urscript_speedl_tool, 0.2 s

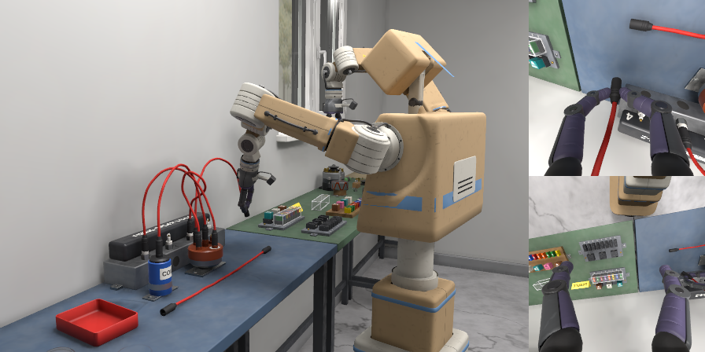R 240 124 1635, 0 100 0, -63 0 -78, 126, tips 0 -74 146, 0 74 147. L -62 325 1474, -10 93 36, -30 31 -90, 9, tips 0 11 144, 0 -15 146. Base. Camera 465, 0 15 99, 100 0 0

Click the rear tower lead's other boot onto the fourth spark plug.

speedl(in_tool([0.000, 0.000, 0.000, 0.00, 0.00, 0.00]), a=5) # right
rq_move(0) # right
set_thumb([0.000, 0.000, 0.000]) # right
set_index([0.000, 0.000, 0.000]) # right
speedl(in_tool([-0.098, 0.069, -0.069, -0.39, -0.32, 0.45]), a=5) # left
rq_move(255) # left
set_thumb([0.000, 0.000, 0.000]) # left
set_index([0.000, 0.000, 0.000]) # left
set_base([0.000, 0.000, 0.00])
